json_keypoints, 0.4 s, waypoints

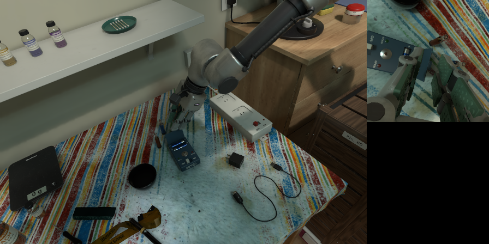R 607 655 125, 23 42 -88, 97 -10 21, 24. Camera 105 858 663, 64 -29 -71, -52 -84 -13
{"arm": {"points": [579.5, 604.2, 230.7, 585.9, 656.9, 120.8, 628.9, 652.4, 130.0]}}

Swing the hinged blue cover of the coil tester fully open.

{"arm": {"points": [533.8, 570.4, 251.0, 490.1, 628.0, 138.7, 606.1, 615.6, 148.2]}}
